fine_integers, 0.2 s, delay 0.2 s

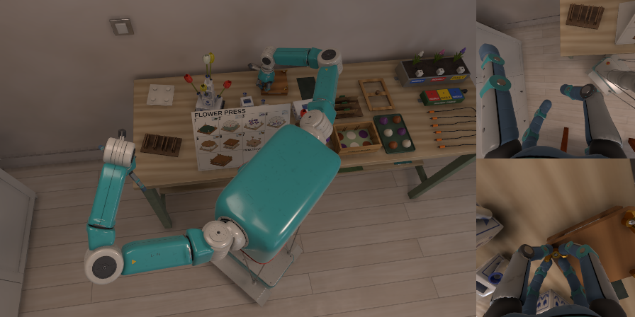R 423 -527 59, -2 0 -100, -52 -86 1, 17, tips 0 -15 123, 15 0 123, 0 15 123, -17 0 123. L 423 298 411, 33 0 -94, -1 -100 0, 24, tips 0 19 123, 94 0 110, 0 -18 123, -96 0 108. Base. Camera -118 429 1390, 26 -37 -89, -77 -64 4
42333,-52746,5892,30233,-8410,-238,1653,0,-1486,12314,1548,0,12290,0,1507,12266,-1679,0,12288,42339,29838,41080,-30954,171,-5244,2357,0,1871,12271,9446,0,11016,0,-1826,12294,-9645,0,10838,0,0,0

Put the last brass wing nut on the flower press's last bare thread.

42371,-52704,7781,31285,-1934,-244,1784,0,-1589,12314,1488,0,12255,0,1558,12274,-1579,0,12188,42338,29859,41082,-30957,171,-5246,2366,0,1811,12258,9660,0,10805,0,-1881,12288,-9650,0,10862,-13,1,-5
